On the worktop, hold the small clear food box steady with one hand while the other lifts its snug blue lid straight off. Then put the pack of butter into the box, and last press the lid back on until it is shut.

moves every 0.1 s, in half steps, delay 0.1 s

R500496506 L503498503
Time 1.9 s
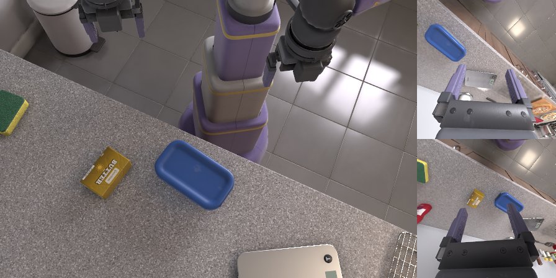C569 R467634348500600500599500515068e436563388 L539636329500600500599500516068e585587363

R502500506 L503502503
R502506506e500512500 L503508503e492514502
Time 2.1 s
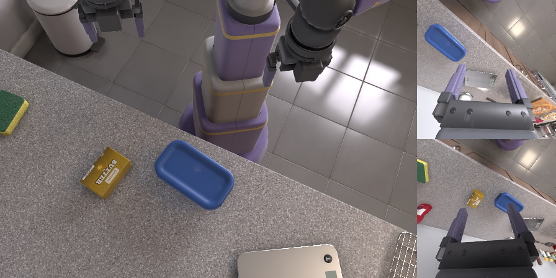C569 R467634348500600500599500515068e436563388 L539636329500600500599500516068e585587363

R499514504e500528506 L503516503e493528504
R500524506e499536504 L501524504e492536502
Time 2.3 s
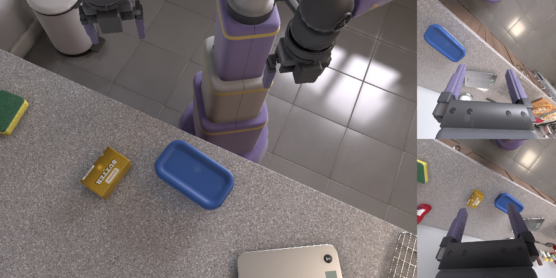C569 R467636348500600500599500515068e436563388 L539638329500600500599500515068e584588363

R502532506e501540502 L501534504e492542502
R501540504e500548500 L503542503e491548505
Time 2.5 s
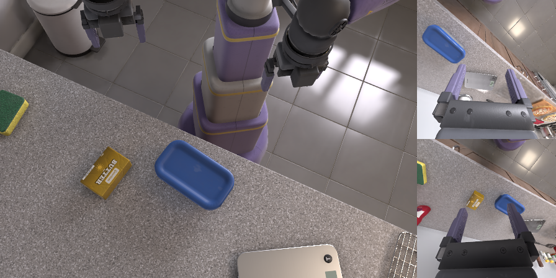C569 R466639348500600500599500515068e436568389 L539641329500600500599500516068e584593364

R501548504e502550499 L503548503e491550505
R501548504e502550499 L501550504e491550505
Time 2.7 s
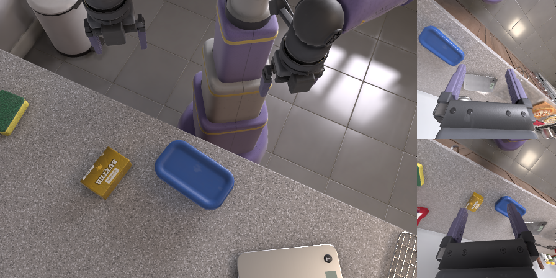C569 R466644348500600500599500515068e436573389 L539646329500600500599500516068e583598364

R501544504e502548499 L501546504e492548502
R501538504e501546502 L503540503e494546502
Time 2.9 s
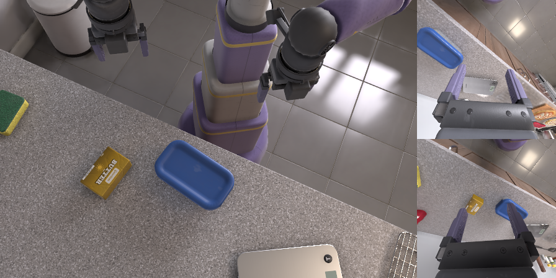C569 R467649348500600500599500515068e436578389 L539651329500600500599500516068e583604365

R502538506e501546502 L503538503e494544502
R502536506e501544502 L501536504e494542500
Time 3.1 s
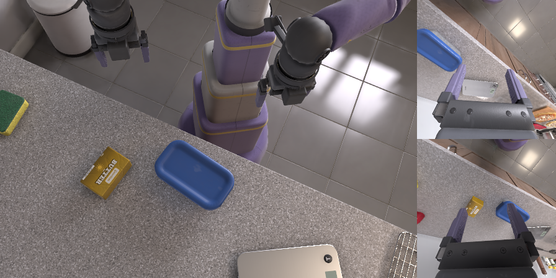C569 R467655348500600500599500515068e436583389 L539657329500600500599500516068e583609366

R501536504e501546502 L501538504e494542500
R501540504e501546502 L503542503e494544500
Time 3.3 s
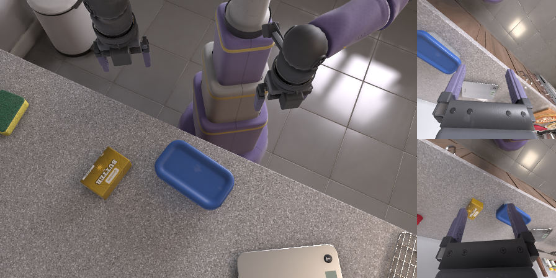C569 R467658348500600500599500515068e436588390 L539660329500600500599500515068e582614366

R500538506e501544502 L503540503e494544500
R500538506e501546502 L503540503e494544500
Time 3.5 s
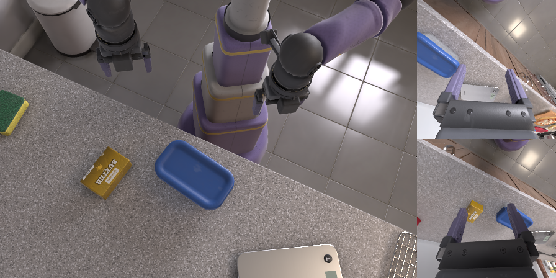C569 R467664348500600500599500515068e436593390 L539666329500600500599500516068e582619366

R501540504e502546499 L503540503e494544500
R501538504e502546499 L501538504e494542500
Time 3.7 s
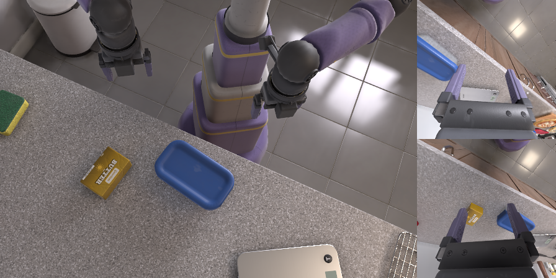C569 R466668348500600500599500515068e436598390 L539671329500600500599500516068e582624366

R501534504e501544502 L501536502e494540500
R501536504e500544500 L503538503e494542500
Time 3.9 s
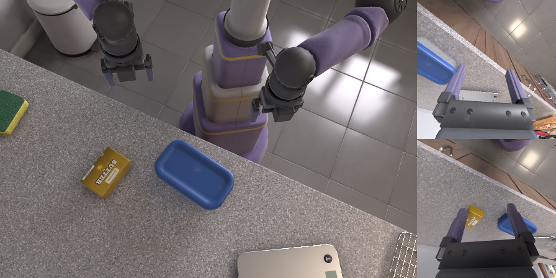C569 R467673348500600500599500515068e436603390 L539675329500600500599500515068e582629366

R501540504e500544500 L503540503e496544499
R501540504e501546502 L503540503e496544499
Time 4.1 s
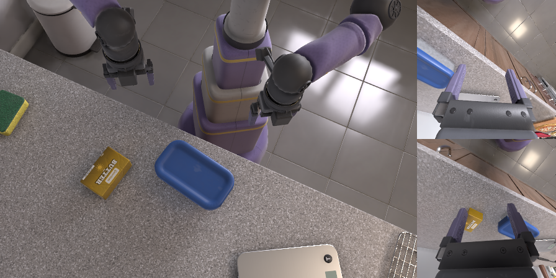C569 R467677348500600500599500515068e436608391 L539679329500600500599500515068e581634367

R501536504e501546502 L501538504e494544500
R501538504e501546502 L501538504e494544500
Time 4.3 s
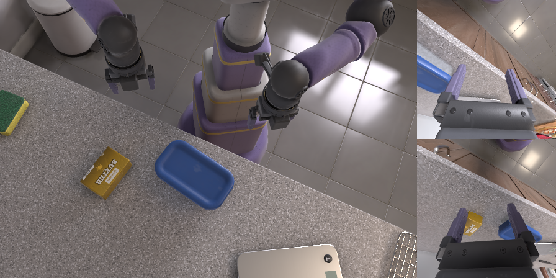C569 R467681348500600500599500515068e436613391 L539683329500600500599500516068e581639367

R502540506e501548502 L501540502e494544500
R501538504e501548502 L502540501e494544500
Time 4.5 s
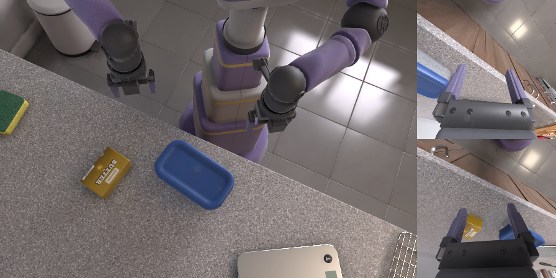C569 R467685348500600500599500515068e436618391 L539687330500600500599500516068e581644367

R499540504e502548501 L503540503e494546502
R501538504e501546502 L501538504e494544502
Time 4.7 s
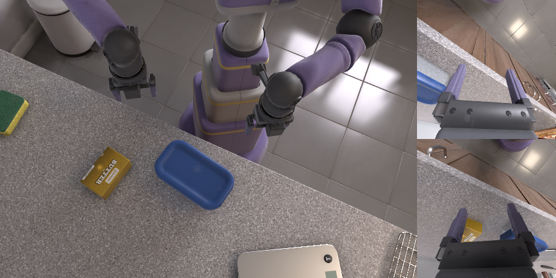C569 R467691348500600500599500515068e436624392 L539693329500600500599500516068e581649367

R501532504e501546504 L501534504e494544500
R501526504e502546506 L503528503e495542497
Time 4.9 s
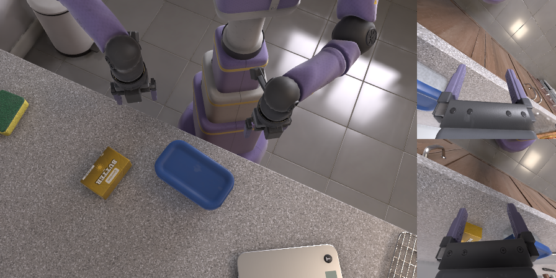C569 R466695348500600500599500515068e437629392 L539697329500600500599500515068e580655368

R501518504e501536504 L502520501e493532498
R501510504e502520501 L502510501e492518500
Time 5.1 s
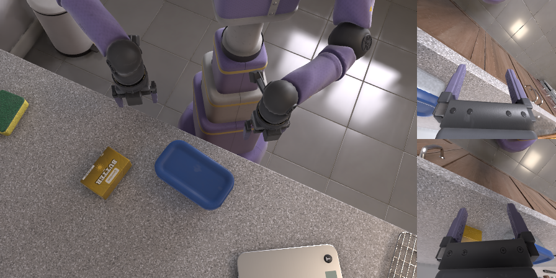C569 R466698348500600500599500515068e437634393 L539700330500600500599500516068e580660368

Re502508499
L501500504
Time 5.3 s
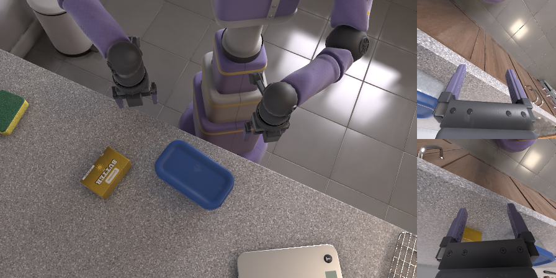C569 R466699348500600500599500515068e437637394 L539701329500600500599500516068e580662368

hold
hold
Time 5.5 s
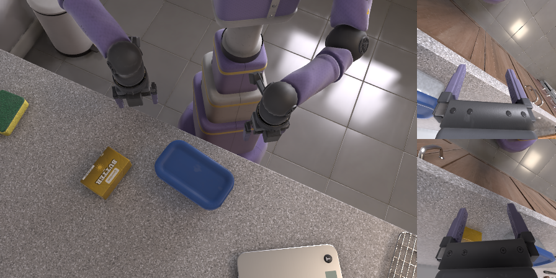C569 R466699348500600500599500515068e437637394 L539701329500600500599500516068e580662368

R502498501498508499500 L494498502499494504500
R505496496493520496500 L485494500498486509500
R509496494487536491500 L475490499498474515500
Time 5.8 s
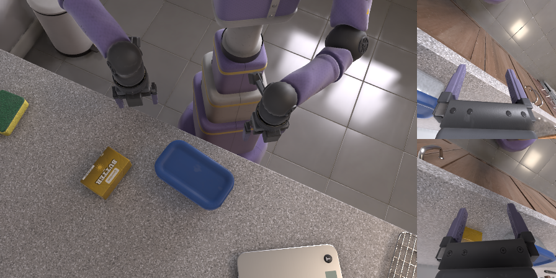C569 R467699348501600500599500513068e437637394 L538701329499600500598501517068e579662368

R511496489484550486500 L464484495499464521462
R514494484482560480500 L453482494501456525500
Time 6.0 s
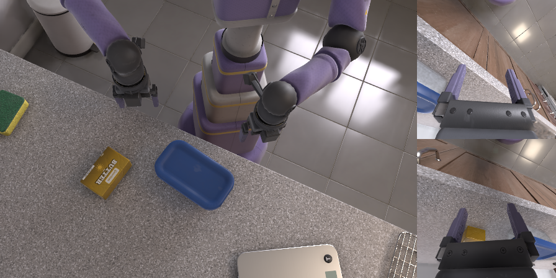C569 R467699347503600495600497500068e438640397 L536700329494600499596506526068e578663369

R515492479483566476500 L446480494504452528500
R516492481484566471500 L446478492506450531500
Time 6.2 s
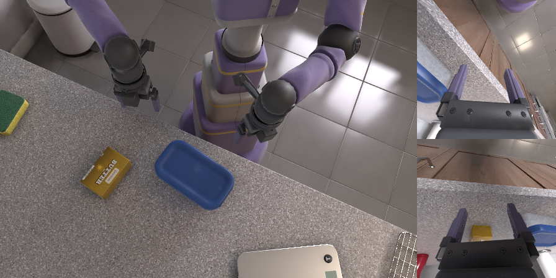C569 R469698345509599487597488478068e439644401 L530698328485599498590515542055e575664369

R518494481485566469500 L446480492506450531500
R518494481487566466500 L446480492508452531500
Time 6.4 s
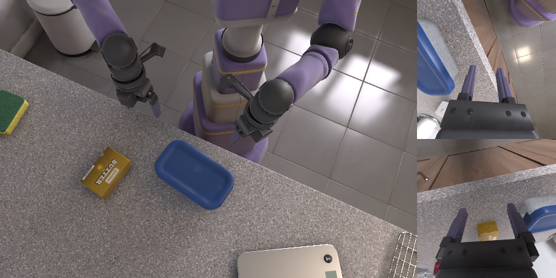C569 R470697342515596478586476455068e442649405 L524696327474596496578523559030e572664370

R516492481490564463500 L446478492513452532500
R516490481491562459500 L446476494515454533500
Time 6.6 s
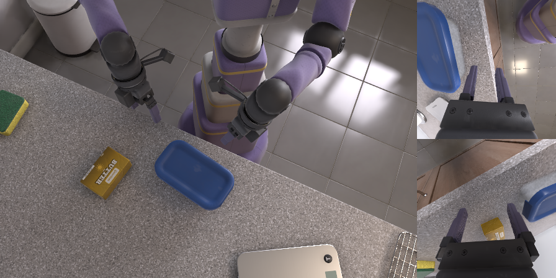C569 R472697340521593469568464437068e446654409 L518694325464593493562529573030e568665372

R516492481492560456500 L446476494518456535500e474498505
R516492481494558456500 L448478493522458533500e488492495
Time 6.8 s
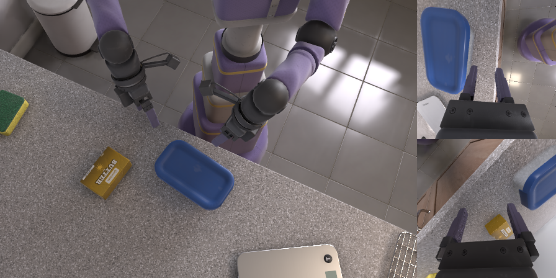C569 R474696338526588461545453424068e450658411 L512691324454588491544531584030e564665373

R516490481498556453500 L448476491524458533500e495490489
R516490481498554449500 L448476491524460535500e499490488
